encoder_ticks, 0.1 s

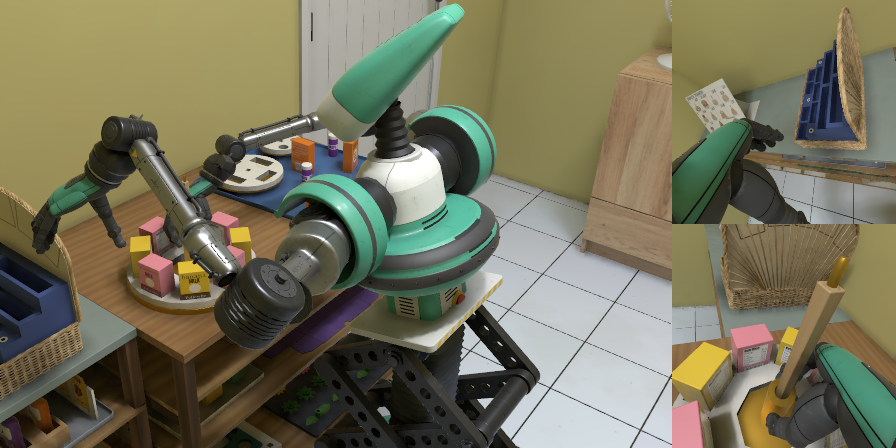R joints 101 20 -94 88 97 -42 21, 510 135 854, -30 26 -92, 65 76 0, 36, tips 15 22 124, 24 73 125, 7 73 125, -10 41 57, -22 41 51. L joints 81 117 -35 121 91 -89 45, 359 490 1087, -1 0 -100, -81 -59 1, 96, tips 15 12 123, 21 -106 124, 4 -106 125, -13 -107 122, -28 -104 102. Torso joints 164. Base. Camera -585 1079 1753, 51 -69 -52, -80 -60 2
3191,2279,975,3046,3156,1566,2292,36,15,22,124,24,73,125,7,73,125,-10,41,57,-22,41,51,2970,3380,1648,3420,3081,1041,2556,96,15,12,123,21,-106,124,4,-106,125,-13,-107,122,-28,-104,102,164,0,0,2048

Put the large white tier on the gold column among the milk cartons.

3193,2280,976,3047,3157,1565,2292,39,15,19,124,24,73,125,6,73,125,-10,40,62,-21,39,56,2970,3380,1648,3420,3081,1041,2556,96,15,12,123,21,-106,124,4,-106,125,-13,-107,122,-28,-104,102,164,0,0,2048
